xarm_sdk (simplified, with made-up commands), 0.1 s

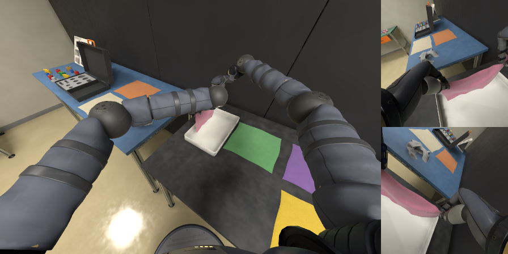R 746 -250 179, 7 -3 -100, 68 73 3, 0, tips 12 40 125, 17 51 126, 6 45 63, -10 43 56, -22 41 51. L 612 -123 178, 30 -23 -93, -68 -73 -4, 0, tips 15 -43 126, 16 -55 127, 6 -45 63, -11 -43 55, -22 -42 51. Base. Head -8 46. Camera 130 -12 579, 69 -10 -72, -14 -99 0
right.set_servo_cartesian([746.0, -249.5, 179.1, 178.4, 4.4, 136.7])
right.set_gripper_position(0)
right.move_thumb(12.3, 39.5, 124.8)
right.move_index(17.4, 51.2, 125.7)
right.move_middle(6.5, 44.7, 62.6)
right.move_ring(-10.0, 42.9, 55.9)
right.move_little(-21.8, 41.5, 50.8)
left.set_servo_cartesian([612.1, -122.6, 178.1, -177.7, -21.8, -43.5])
left.set_gripper_position(0)
left.move_thumb(15.4, -42.6, 125.6)
left.move_index(15.9, -55.3, 126.6)
left.move_middle(6.2, -45.3, 62.6)
left.move_ring(-10.5, -42.8, 55.3)
left.move_little(-22.0, -42.2, 50.6)
base.move(0.0, 0.0, 0.0)
head.move(-8.1, 45.9)

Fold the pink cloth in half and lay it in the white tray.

right.set_servo_cartesian([748.2, -247.2, 173.1, 177.9, 4.6, 136.7])
right.move_thumb(17.2, 61.2, 116.1)
right.move_index(20.3, 30.2, 116.1)
right.move_middle(6.5, 44.7, 63.1)
right.move_ring(-10.0, 42.5, 55.9)
right.move_little(-21.3, 41.2, 51.0)
left.set_servo_cartesian([614.1, -120.3, 172.0, -177.6, -21.8, -43.5])
left.move_thumb(17.1, -66.2, 116.4)
left.move_index(20.9, -30.1, 115.8)
left.move_middle(6.2, -45.3, 62.7)
left.move_ring(-10.7, -42.8, 55.3)
left.move_little(-22.2, -42.1, 51.1)
base.move(0.3, 0.0, 0.0)
